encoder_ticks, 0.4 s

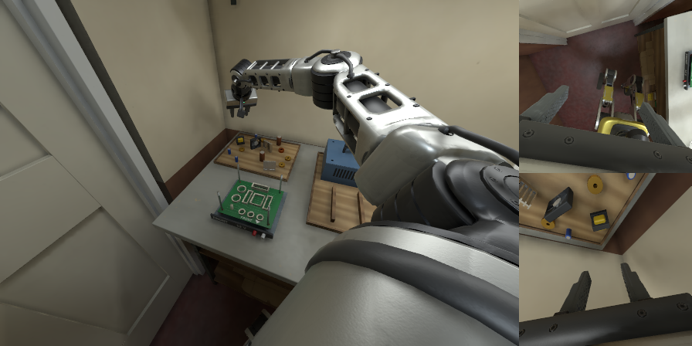R joints 101 44 -114 50 -95 52 -141, 673 -466 155, 53 -26 -81, 44 90 0, 47. L joints 155 50 -111 116 -41 101 -117, 282 192 366, 0 0 -100, 0 -100 0, 110. Torso joints 349. Base. Head -42 42. Camera 102 -57 449, 55 -50 -67, -67 -74 0
3192,2543,750,2622,963,2641,442,47,3806,2613,789,3369,1581,3193,722,110,349,0,0,2048,1565,2524

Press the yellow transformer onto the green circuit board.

3164,2534,749,2611,957,2616,453,44,3806,2612,789,3368,1581,3193,722,110,349,0,0,2048,1566,2524
